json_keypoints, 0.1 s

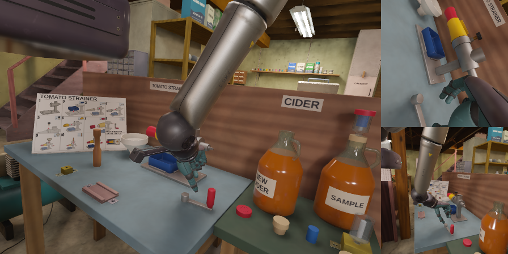R 424 -63 842, 37 -21 -90, 76 63 16, 44, tips 15 17 125, 24 76 126, 6 76 126, -10 40 66, -22 40 59. Camera -38 -335 1110, 82 53 -21, 56 -82 9
{"arm": {"points": [379.5, -37.7, 950.9, 399.9, -83.0, 837.2, 448.0, -42.7, 847.5], "thumb": [14.8, 17.4, 124.6], "index": [24.0, 76.4, 125.7], "middle": [6.4, 75.8, 125.9], "ring": [-10.0, 40.2, 65.6], "little": [-21.7, 39.6, 59.0]}}

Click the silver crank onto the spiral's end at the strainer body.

{"arm": {"points": [377.4, -22.1, 957.3, 392.0, -54.8, 838.5, 445.6, -24.9, 853.7], "thumb": [15.5, 17.4, 124.6], "index": [23.2, 76.3, 125.6], "ring": [-10.0, 40.2, 66.2], "little": [-20.7, 38.6, 60.0]}}
